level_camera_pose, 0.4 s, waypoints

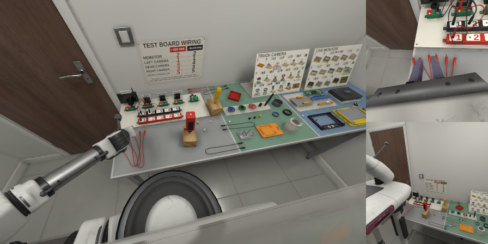R -311 560 368, -32 69 64, 89 0 45, 22. Base. Head -11 52. Camera 654, 0 79 61, 100 0 0
R422640342468569564589500545022 B500500500 E500500

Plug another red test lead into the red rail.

R422648342472567569592500538022
